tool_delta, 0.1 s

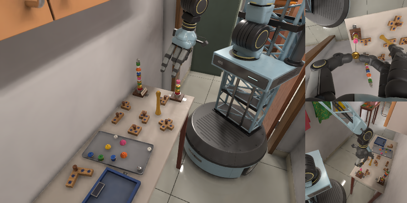R 126 450 846, -13 99 7, -59 -2 -81, 16, tips 0 -22 158, 30 100 174, 0 17 160, -30 100 174. Base. Camera 1357, -1 63 77, 100 1 0

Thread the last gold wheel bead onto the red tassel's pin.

R501500503500500500485t500503499i500500500m500496497r500500500 B500500500
